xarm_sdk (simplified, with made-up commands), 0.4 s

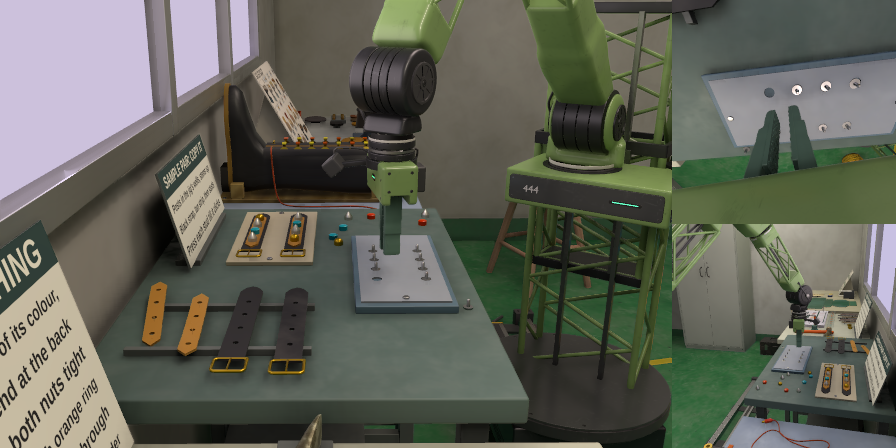R 856 12 845, 0 0 -100, -68 -73 0, 14. Base. Camera 1618 528 1181, -74 -60 -30, -63 78 0
arm.set_servo_cartesian([856.0, 11.7, 845.1, 179.9, -0.1, -43.2])
arm.set_gripper_position(114)
base.move(0.0, 0.0, 0.0)

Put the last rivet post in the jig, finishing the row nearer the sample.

arm.set_servo_cartesian([859.5, 102.0, 843.8, 179.8, -0.1, -48.8])
base.move(0.2, 0.1, 0.0)
